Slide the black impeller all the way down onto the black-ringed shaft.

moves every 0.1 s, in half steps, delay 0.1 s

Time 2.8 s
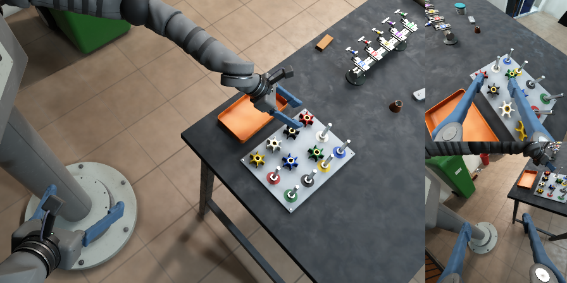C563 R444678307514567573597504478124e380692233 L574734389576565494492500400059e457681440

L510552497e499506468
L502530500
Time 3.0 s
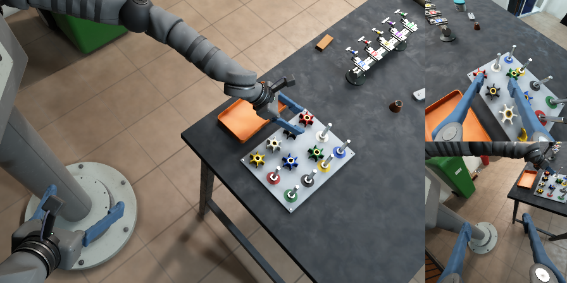C563 R444678307514567573597504478124e380692233 L576739389576564494492500400059e456682437

hold
hold
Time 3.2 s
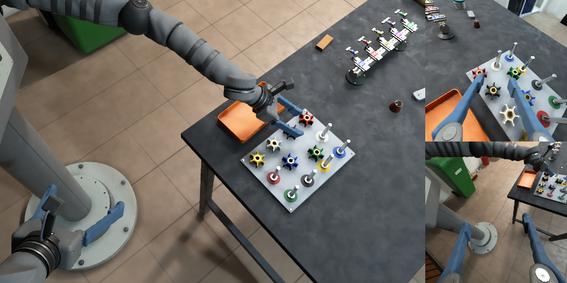C563 R444678307514567573597504478124e380692233 L576740389577564494492500400059e456682436

hold
L500504500
L500522502
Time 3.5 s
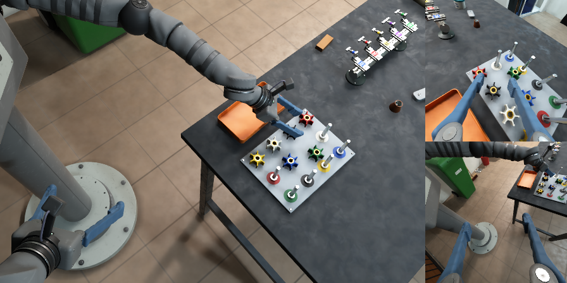C563 R444678307514567573597504477124e380692233 L576740389576564494492500400059e456682436

L498544502e496510484
L498556502e496510476
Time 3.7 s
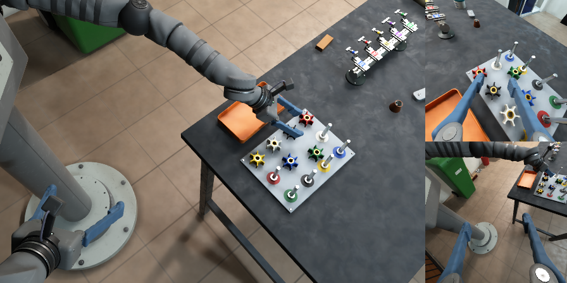C563 R444678307514567573597504477124e380692233 L576742389576564494492500400059e456683435

L498556500e495510470
L500548500
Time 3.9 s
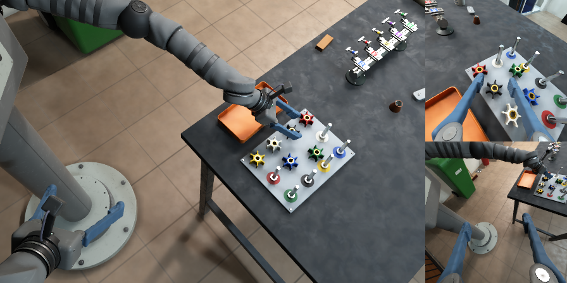C563 R444678307514567573597504477124e380692233 L576747389576564494492500400059e456684432

L500540500
L500526500
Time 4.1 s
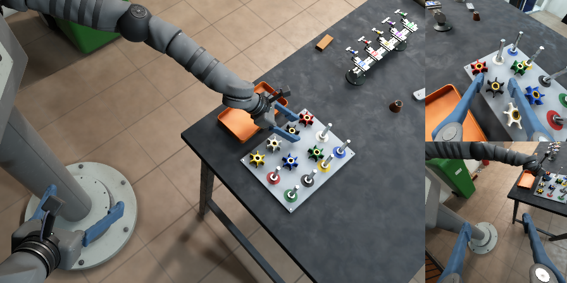C563 R444678307514567573597504477124e380692233 L576751389576564494492500400059e455686430

hold
hold
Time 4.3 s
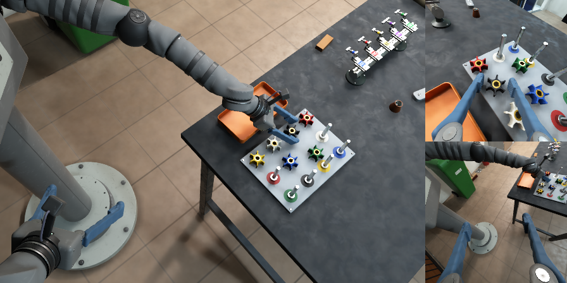C563 R444678307514567573597504477124e380692233 L576754389576564494492500400059e455686428

hold
L500500500500500500460
L500500500500500500460
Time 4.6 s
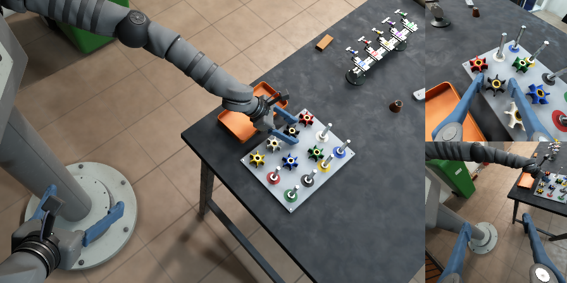C563 R444678307514567573597504477124e380692233 L576754389576564494492500400059e455686428

L500500500500500500460
hold
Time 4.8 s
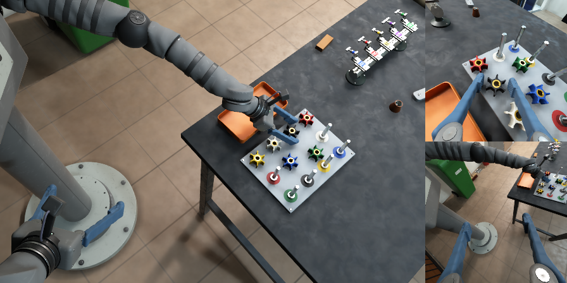C563 R444678307514567573597504477124e380692233 L576754389576564494492500400052e455686428

L500500500500500500460
L500500500500500500490
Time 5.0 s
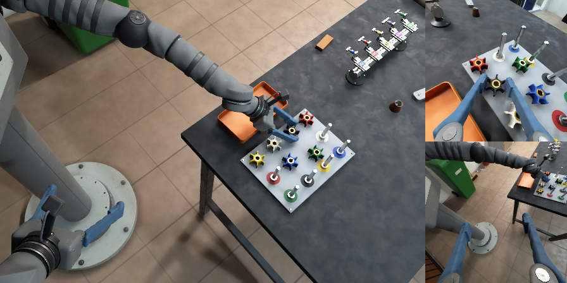C563 R444678307514567573597504477124e380692233 L576754389576564494492500400043e455686428

L500496500500500500490
L500476500500500500490
L498454500500502500500
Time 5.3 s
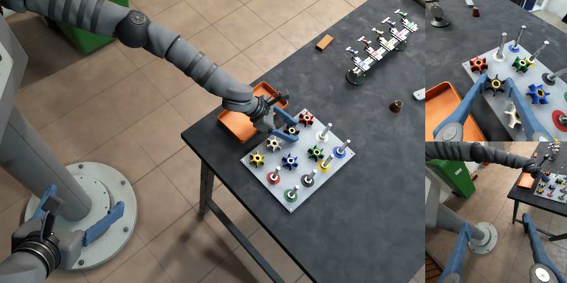C563 R444678307514567573597504477124e380692233 L576754389576564494492500400043e455686429

L489434495500512500500
L475432493500522500500
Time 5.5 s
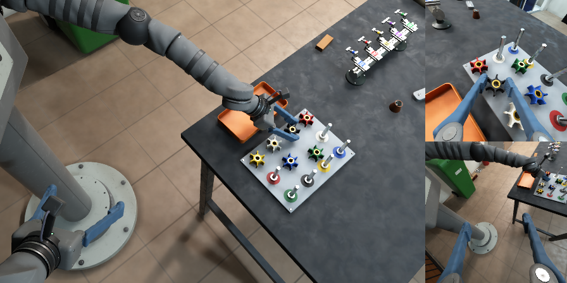C563 R444678307514567573597504477124e380692233 L576749389577564494492500400043e456683434

L465448490500526500500
L459470488498524502500
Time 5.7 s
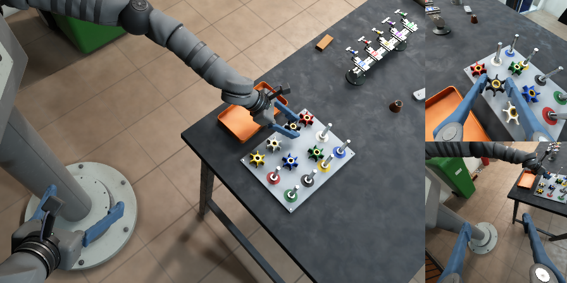C563 R444678307514567573597504477124e380692233 L574743388576564489485501401043e457680443

L471488491
hold
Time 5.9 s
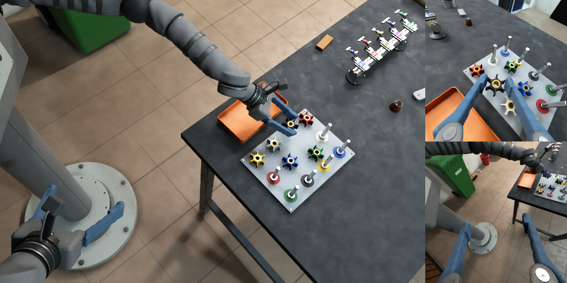C563 R444678307514567573597504477124e380692233 L570741387575564484479500402043e457679448

L496500498500502500500
hold
